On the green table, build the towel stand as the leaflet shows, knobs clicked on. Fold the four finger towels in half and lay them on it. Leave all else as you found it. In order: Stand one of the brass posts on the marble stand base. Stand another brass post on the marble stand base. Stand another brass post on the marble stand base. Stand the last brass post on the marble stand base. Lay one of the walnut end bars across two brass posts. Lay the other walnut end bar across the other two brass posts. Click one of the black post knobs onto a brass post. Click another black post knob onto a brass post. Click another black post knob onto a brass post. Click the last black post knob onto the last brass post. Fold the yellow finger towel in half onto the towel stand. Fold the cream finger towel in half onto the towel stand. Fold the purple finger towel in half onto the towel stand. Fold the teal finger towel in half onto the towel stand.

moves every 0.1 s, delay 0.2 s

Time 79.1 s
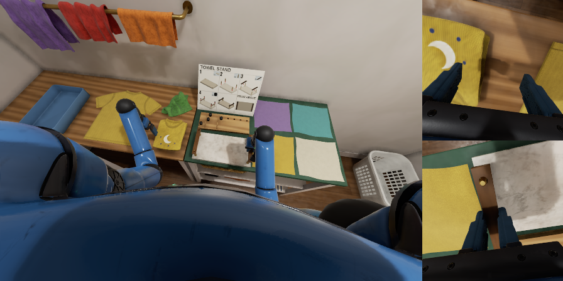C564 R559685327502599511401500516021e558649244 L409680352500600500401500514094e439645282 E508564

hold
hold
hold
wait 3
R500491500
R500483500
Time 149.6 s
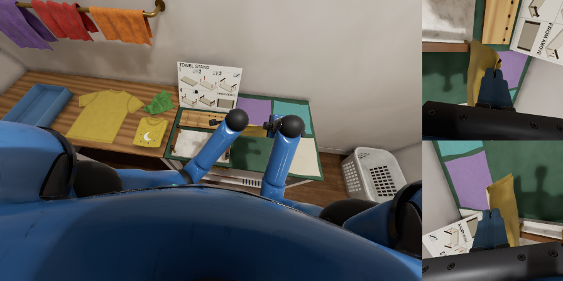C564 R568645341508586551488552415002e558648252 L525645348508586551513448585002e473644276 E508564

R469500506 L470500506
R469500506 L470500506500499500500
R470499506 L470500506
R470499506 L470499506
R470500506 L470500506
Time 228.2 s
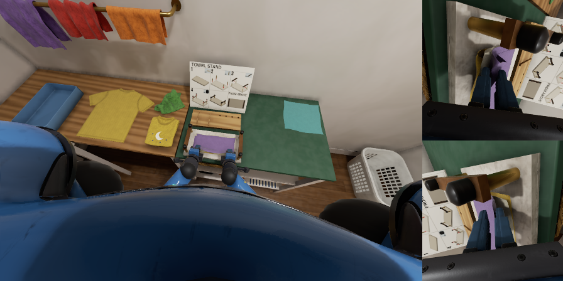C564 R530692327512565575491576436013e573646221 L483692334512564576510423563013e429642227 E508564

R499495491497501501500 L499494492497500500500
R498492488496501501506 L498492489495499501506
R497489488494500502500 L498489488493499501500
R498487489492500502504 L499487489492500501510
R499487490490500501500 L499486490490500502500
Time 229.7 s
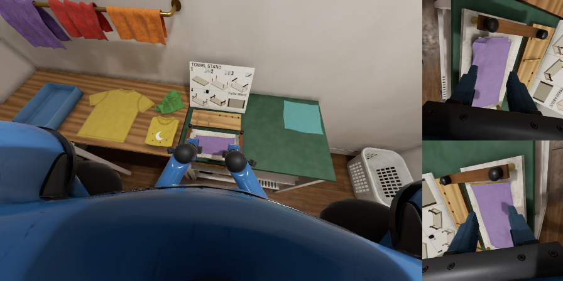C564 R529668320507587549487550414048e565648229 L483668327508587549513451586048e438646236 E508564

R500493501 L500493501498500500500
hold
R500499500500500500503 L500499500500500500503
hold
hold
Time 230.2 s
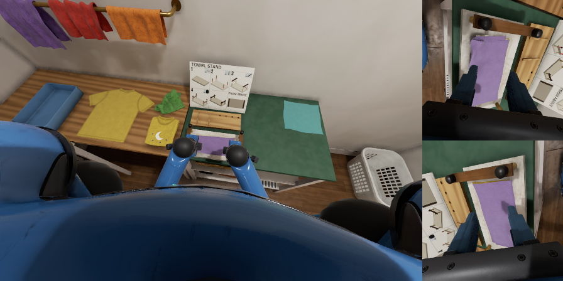C564 R529665320506588547486547413048e563649232 L483665327507588546514453587048e440647239 E508564

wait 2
B500499500
B500495500
B501488500
B501482500
B502476499
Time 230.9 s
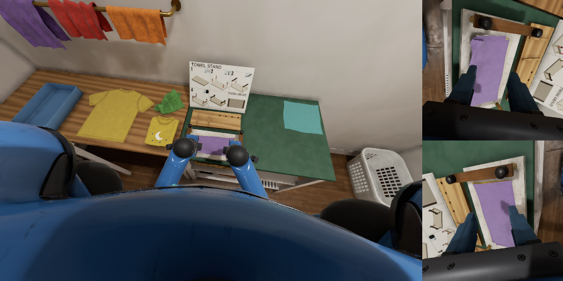C564 R529665320507588547486547413051e565649232 L483665327507588546514453587051e442647238 E508564

B502470499
B503464499
B503460499
B503455499
B503451499
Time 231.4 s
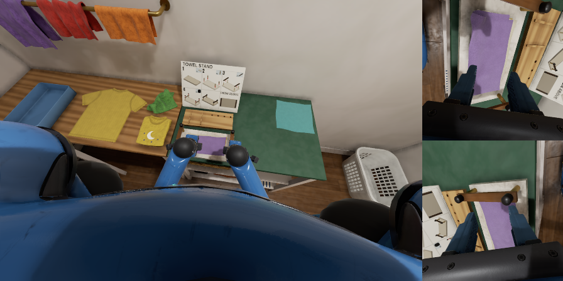C564 R529665320507588547486547413051e566649232 L483665327507588546514453587051e443647238 E508564

B504447499
B504445499
B504442499
B504440499
B504438499
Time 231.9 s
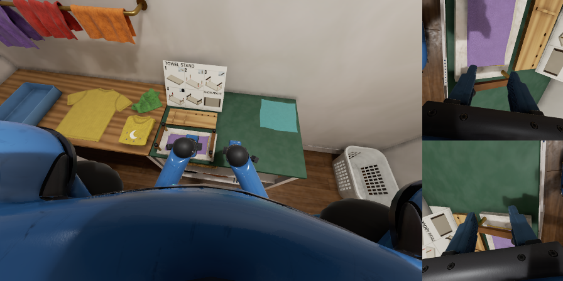C564 R529665320506588547486547413051e566649231 L483665327507588546514453587051e444647238 E508564

B504438499
B505438499
B505439498
B504440498
B504442499
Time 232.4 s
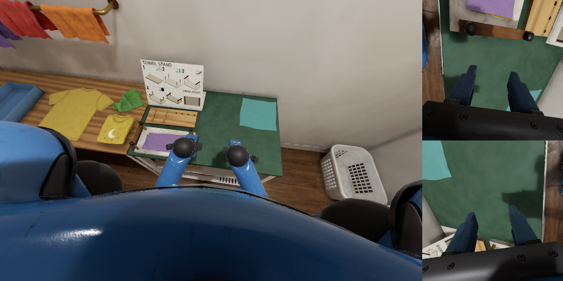C564 R529665320506588547486547413051e563649232 L482665327507588546514453587051e440647239 E508564

B504445499
B503448499
B503451499
B503455499
R499500500 B503460499
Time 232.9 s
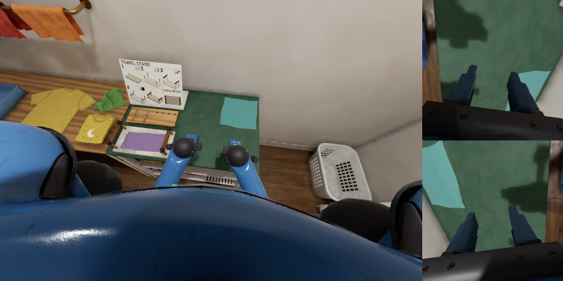C564 R529665320506588547486547413051e563649232 L482665327507588546514453587051e440647239 E508564

B503465499
B502471500
B502476500
B501482499
B501488499
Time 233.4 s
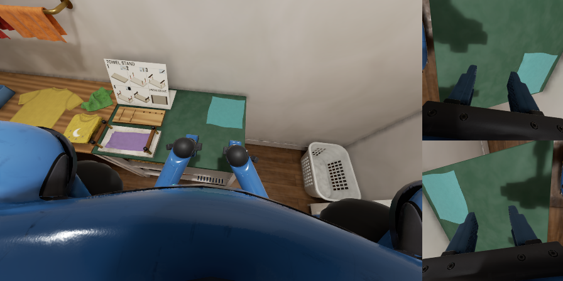C564 R528665320506588547486547413051e562649232 L482665327507588546514453587051e439647239 E508564

hold
hold
hold
hold
hold
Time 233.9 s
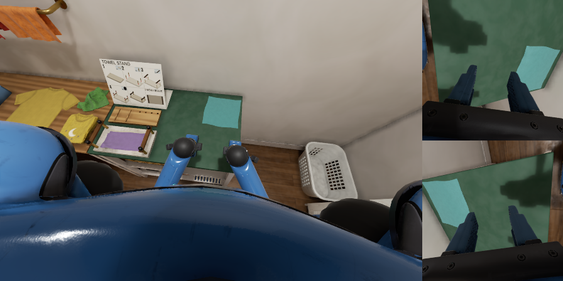C564 R529665320506588547486547413051e563649232 L483665327507588546514453587051e440647239 E508564

hold
R502499503 L502498503
R502497508 L501497508
R502494515 L501495515
R504492523499500500500 L503493523499500500500
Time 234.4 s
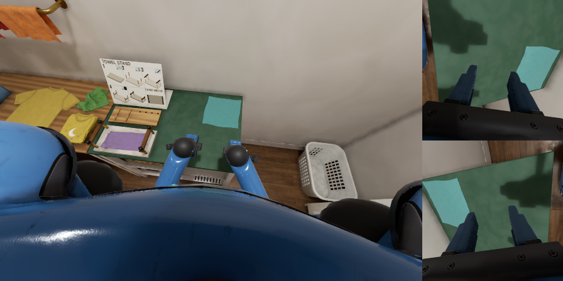C564 R529665321506588547486547413051e562649233 L483664328507588546514453587051e441647241 E508564

R506490531 L506489531
R508487537499500500500 L507487537
R509485541 L508486541499500500500
R509484543499500500500 L508484543
R509484543 L507484544499500501500
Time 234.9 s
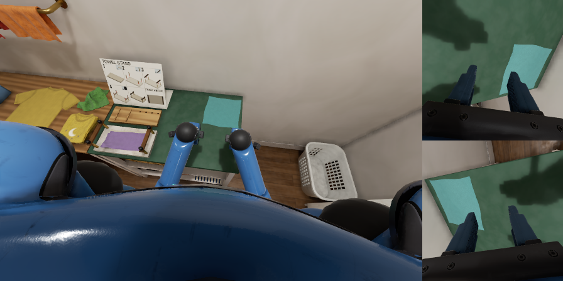C564 R532659337506589545486546412051e554649250 L486659344507589545514454588051e453649260 E508564

R509484543499501500500 L507484544
R509484543 L508484544
R509485543499500500500 L508484543499500500500
R510485542496500500500 L509485542496500500500
R510486541494501501500 L510486542494501501500
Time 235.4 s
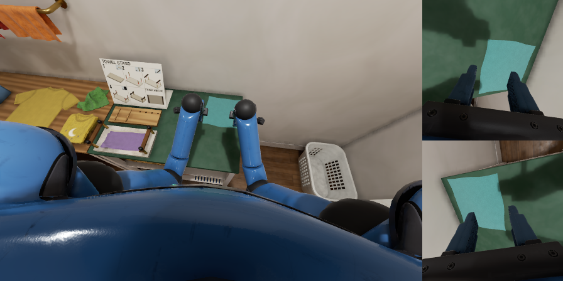C564 R537651361506590543486544411051e549642275 L490651369506590543514456589051e463643286 E508564

R510487541493501501500 L510487542493501501500
R510487541492500501500 L510487542492500501500
R510487540492500502500 L510487541492500502500
R510487539492501502500 L510487540492501502500
R507489534489501502500 L508490535489501501500
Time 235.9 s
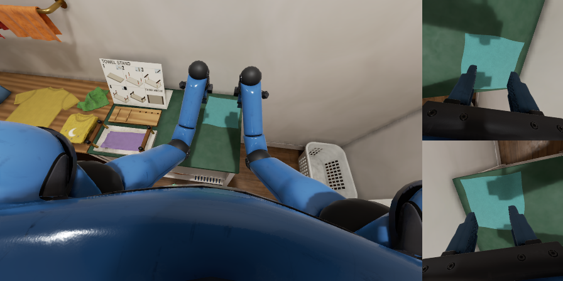C564 R543643385505595530484531406051e550626301 L496643393505595530516469594051e471626313 E508564

R505492528487501502500 L506492530487501502500
R503493523487500502500 L504493524487500502500
R503494519489500502500 L503494519489500502500
R501495513492500502500 L502495513492500502500
R501497507494501501500 L501496508494500501500
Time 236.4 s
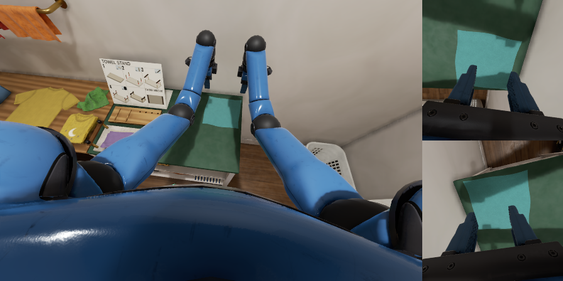C564 R547639402501600507483508402051e552599322 L499639410501600508517492598051e475598333 E508564

R500498503
R500499501500500500500
hold
R500499500
hold
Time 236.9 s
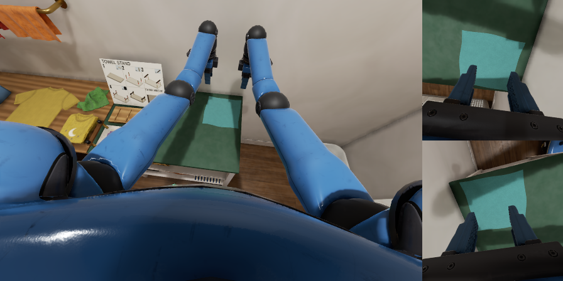C564 R547638405500600500482500402051e552589326 L499637414500600500518500598051e476589338 E508564

hold
R500500499 L500500500
R500503499e500503500 L500502500e500500501
R500508499e500507500 L500507500e500506501
R500513500e500513501 L500513500e500513501
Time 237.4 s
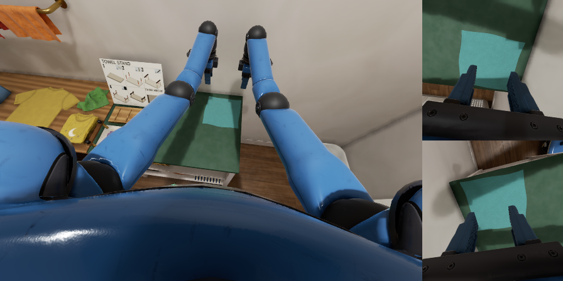C564 R547638405500600500482500402051e552590326 L500638414500600500518500598051e476588338 E508564

R500517500e500517501 L500518500e500518501
R500521500e500519500 L500521500e500519500
R500521500e500518500 L500521500e500518500
R500519500e500517500 L500519499e500517500
R499516499e500516501 L500516499e500516501
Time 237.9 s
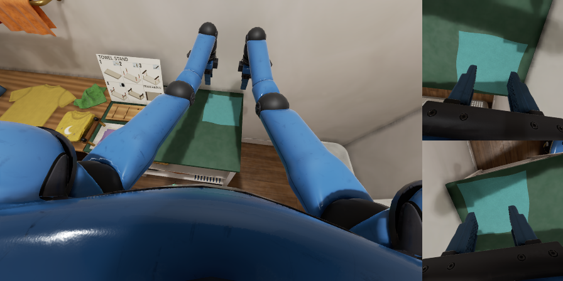C564 R547640405500600500482500402051e552590325 L499640414500600500518500598051e476589337 E508564

R499515499e500516500 L500515500e500515501
R500516500e500516501 L500515500e500516501
R500516500e501517501 L500516500e500517501
R500516500e500518500 L500517500e500518500
R500517500e500518500 L500517500e500518500
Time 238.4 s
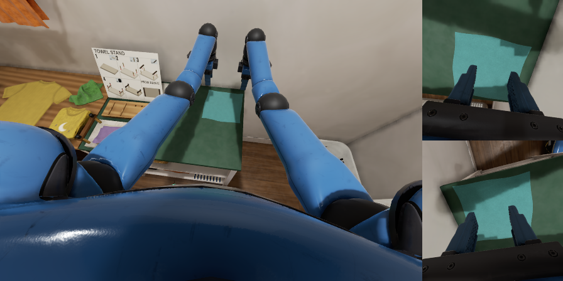C564 R547640405500600500482500402051e552590326 L500640414500600500518500598051e476589338 E508564

R500517499e500518501 L500517499e500518500
R500517499e500517500 L500517499e500517500
R500516500e500516501 L500516499e500516501
R500516500e500516501 L500516500e500516501
R500516500e500517501 L500516500e500517501
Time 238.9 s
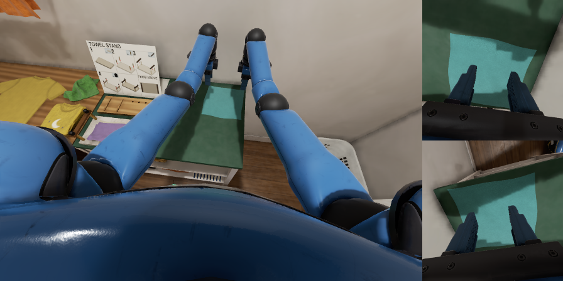C564 R547640405500600500482500402051e552590326 L500640414500600500518500598051e476589337 E508564

R500516500e500518500 L500516500e500517501
R500517499e500518500 L500517499e500518500
R500516499e500517500 L500516499e500517500
R500515500e500516501 L500515500e500516501
R500516500e500517501 L500516500e500517501
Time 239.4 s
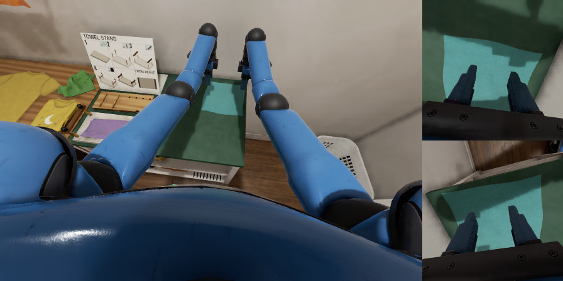C564 R547640405500600500482500402051e552590325 L500640414500600500518500598051e476589337 E508564

R500517500e500518500 L500517500e500518500
R500518500e500518500 L500519500e500518500
R500518499e500518500 L500518500e500518500
R500515499e500517500 L500515499e500517501
R500510500e500515501 L500510499e500515501
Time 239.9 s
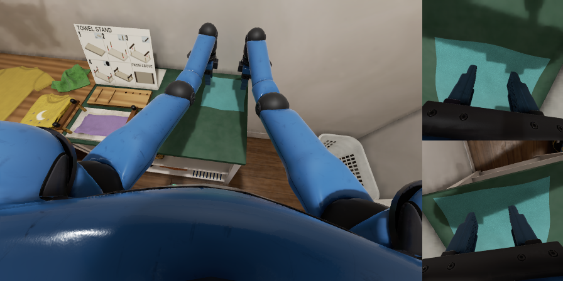C564 R547640405500600500482500402051e552590325 L500640414500600500518500598051e476589337 E508564

R500504500e500508501 Le500510502
hold
hold
hold
hold
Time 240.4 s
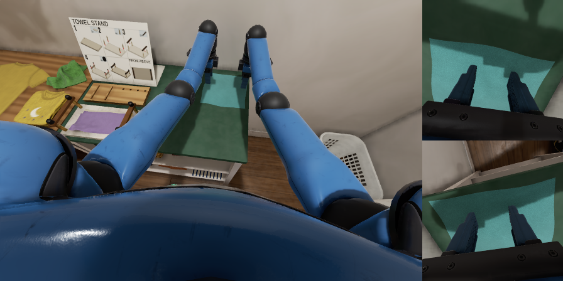C564 R547637405500600500482500402051e552589326 L500637414500600500518500598051e476588338 E508564

R500503500 L499504500
R500506500 L499507500
R500510500 L499510500
R500513500 L499513500
R500515500 L498515500499500500500
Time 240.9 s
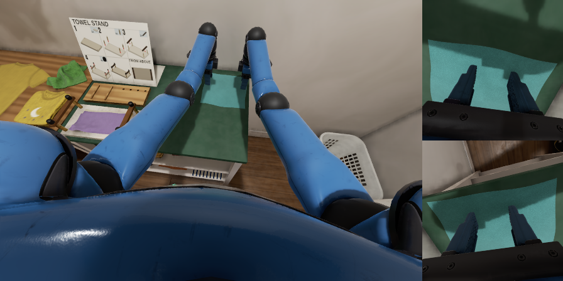C564 R547640405500600500482500402051e552590326 L499640414500600500518500598051e476589337 E508564

R499514500 L498515500
R499514500 L499513501
R500514500 L500514500
R500511499 L500510500
R500507500 L500507499
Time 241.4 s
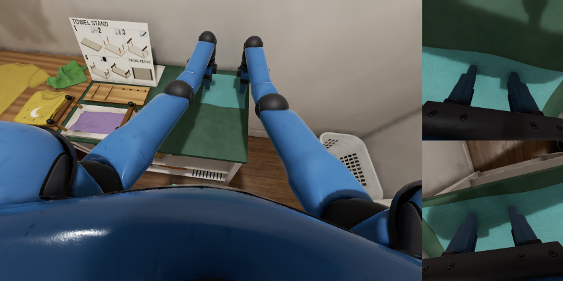C564 R547649405500600500482500402051e552590325 L499648414500600499518501598051e476588338 E508564

L500504500
hold
hold
hold
R500501499 L500500499
R500502500 L500502499
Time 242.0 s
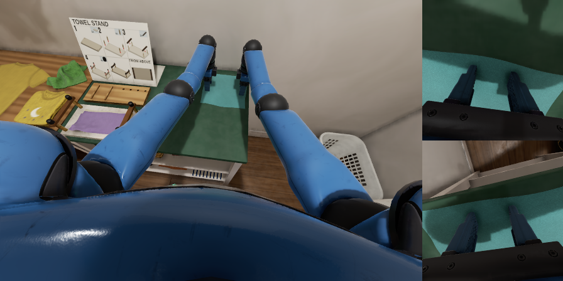C564 R547650405500600500482500402051e552591325 L499651414500600499518501598051e476588338 E508564

R500502500 L500503500
R500501500 L500503500
R500503500
R500503500499500500497 L500504500500500500497
R500504500
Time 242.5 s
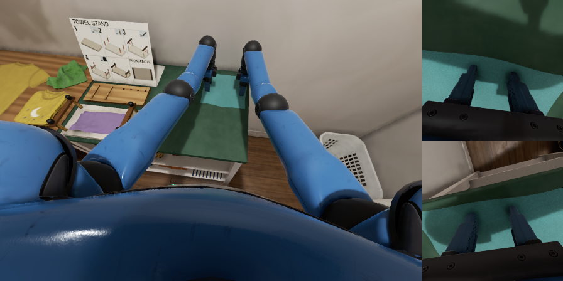C564 R547651406500600501482501402051e552590326 L499651414500600500518500598050e476588338 E508564

hold
R500504500500500500496
hold
R500504500500500501495 L500504499499500500495
hold
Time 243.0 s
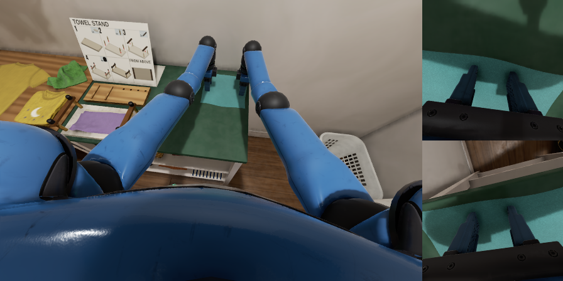C564 R547651406500600500482500402047e552589326 L499651415500600500518500598048e476588338 E508564

hold
hold
R500503500500500500493 L500505499499500500492
hold
R500504500500499500497
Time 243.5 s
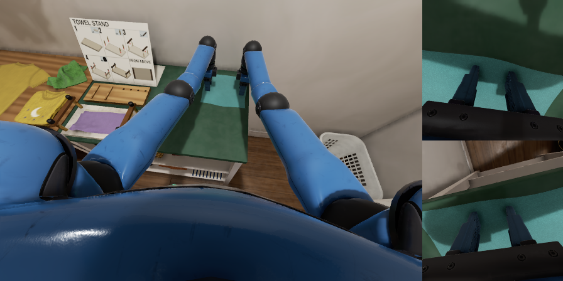C564 R547651406500600500482500402037e552590326 L499651415500600500518500598036e476588338 E508564

L500504499
R501504501499500500495 L500504499499500500493
hold
R500504500500500500497 L500505499499500500497
hold
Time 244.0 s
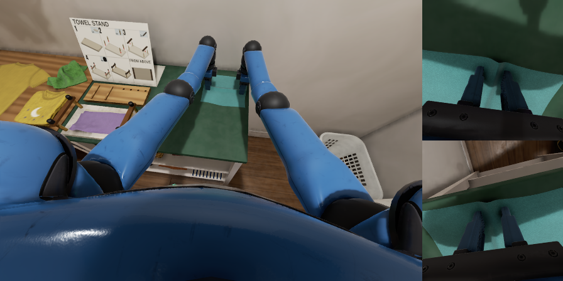C564 R547651406500600499482499402029e552589327 L499651415500600500518500598030e476588338 E508564

R500504500500500500495 L500505499499500500494
L500504499
hold
hold
R501504500500500501492 L500505499499500500493
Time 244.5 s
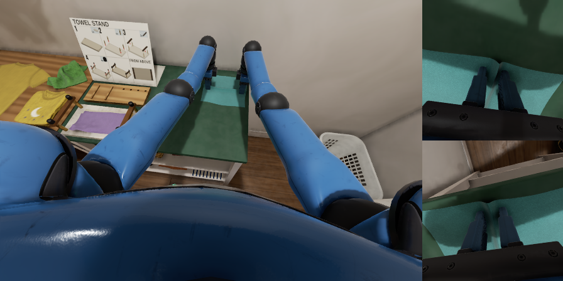C564 R547651406500600500482500402023e552590326 L499651415500600500518500598022e476588339 E508564

hold
hold
L499504499
R500504500499500500494 L499504499499500500493
hold
R500505500500500500497 L500504499500500500497
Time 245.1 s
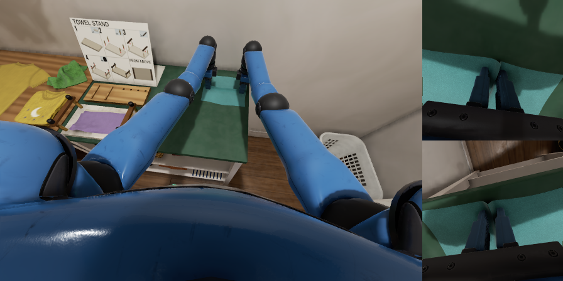C564 R547651406499600500483500402010e552589326 L499651415500600500518500598010e476588339 E508564

L500505499
R500504500500500500495 L500505499499500500495
L500504499
hold
hold
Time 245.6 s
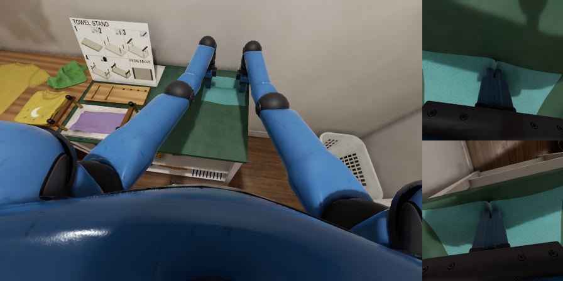C564 R547651406500600500483500402002e552590326 L499651415500600500518500598002e476588338 E508564

L500505499
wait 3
R500502500 L500504499
R500499500e500496500 L500500499e499497500
R500493500e500489500 L500494499e499491500
R500485500e500483500 L500486500e499484500
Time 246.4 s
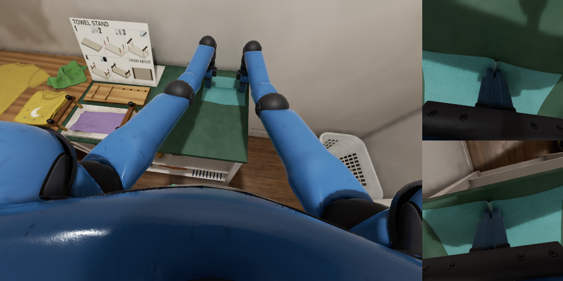C564 R547652405500600500483500402002e552590326 L499652414500600500518500598002e476588338 E508564

R500479499e500481500 L500479499e499481500
R500475499e500479500 L500475499e499480500
R500474499e500480500 L500474499e499481500
R500477500e500480500 L500477500e499481500
R500480500e500480500 L500480500e500480500
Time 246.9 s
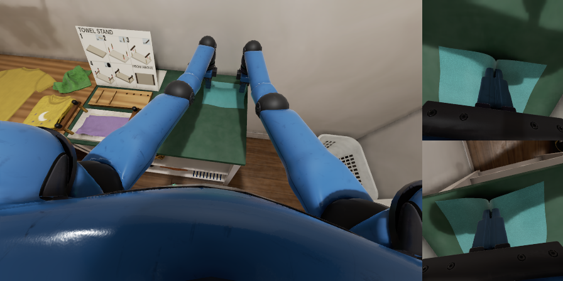C564 R547650405500600500483500402002e552590326 L499651414500600500518500598002e476589338 E508564

R500480500e500480500 L500480500e500480500
R500479499e500480500 L500479500e499480500
R500481499e500479500 L500481499e499480500
R500479499e500478500 L500479499e499479500
R500477500e500478500 L500478500e499479500
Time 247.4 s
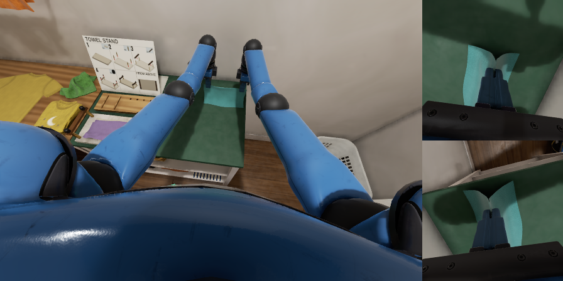C564 R547650405500600500483500402002e552590326 L499651414500600500518500598002e476589338 E508564

R500480500e500479500 L500480500e500480500
R500481500e500480500 L500481500e499480500
R500480499e500480500 L500480500e499481500
R500480499e500480500 L500479500e499480500
R500479499e500479500 L499479499e499480500
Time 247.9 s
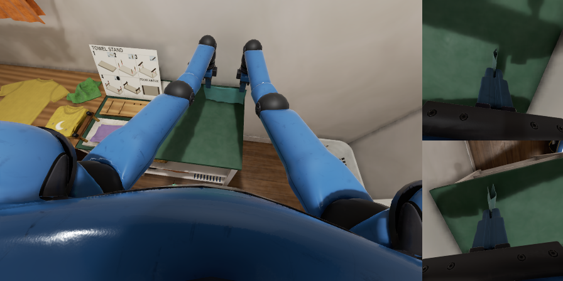C564 R547650405500600500483500402002e552590325 L499651414500600500518500598002e476589338 E508564

R500479500e500478500 L500479499e500479500
R500478500e500478500 L500479500e500479500
R500480499e500479500 L500480500e500480500
R500482499e500479500 L500481500e500479500
R500484500e500478500 L500484500e500478500
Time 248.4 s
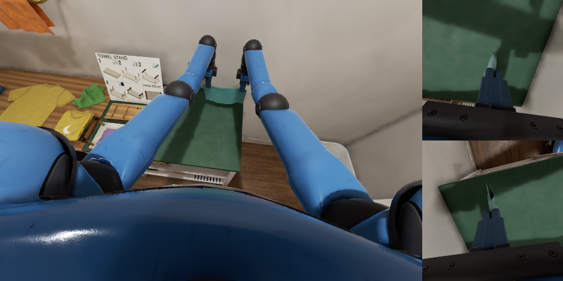C564 R547650405500600500483500402002e552590325 L499651414500600500518500598002e476589338 E508564

R500488500e500483501 L500488500e500484500
R500493499e500492500 L500493500e500493500
hold
hold
L500500500
